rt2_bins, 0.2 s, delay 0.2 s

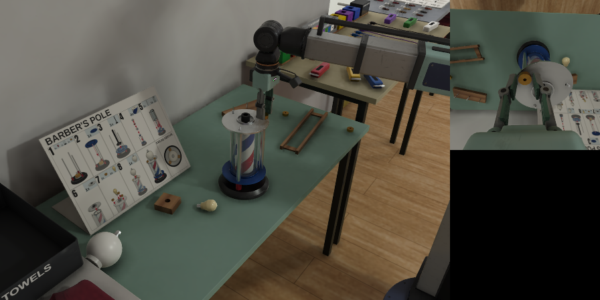R 249 -655 265, 0 0 -100, 100 5 0, 31. Base. Camera 1225 -81 893, -67 -49 -56, -59 80 0

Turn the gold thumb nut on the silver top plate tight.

0 128 128 128 128 128 67 223 128 128 128
